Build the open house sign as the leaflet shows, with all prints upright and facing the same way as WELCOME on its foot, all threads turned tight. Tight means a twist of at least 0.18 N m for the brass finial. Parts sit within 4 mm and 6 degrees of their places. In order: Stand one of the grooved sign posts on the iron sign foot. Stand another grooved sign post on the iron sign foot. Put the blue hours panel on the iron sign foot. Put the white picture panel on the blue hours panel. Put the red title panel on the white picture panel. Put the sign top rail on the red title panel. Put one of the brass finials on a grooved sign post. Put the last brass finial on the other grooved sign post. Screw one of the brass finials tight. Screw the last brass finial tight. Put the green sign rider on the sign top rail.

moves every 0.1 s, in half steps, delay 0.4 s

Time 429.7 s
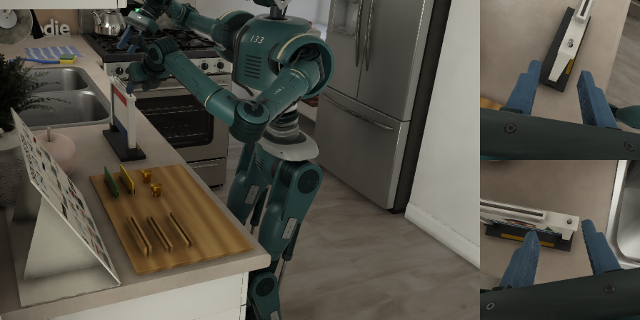C524 R413605686453580462424486564045e448588776 L433618621455568557578499563040e515611552

R603552423520466494500 L563526393496482495500
R594554434520466494500 L563526393496480495500
R565550423519466493500e491504390 L562528395495482497500
R534546405520466491500 L559526398495482497500
R508548397520466491500 L553522408496484495500
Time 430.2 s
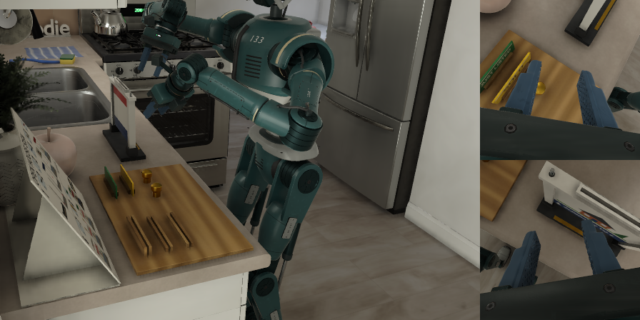C524 R436614656469589466409482537045e427582740 L449624594449572547567498575040e545610542

R494556397519466493500 L543518423496486495500
R482564401519466493500 L530514445
R475566401519466493500 L519508467498494499500
R472566402518466495500 L509504482
R473564407518468495500 L503502495
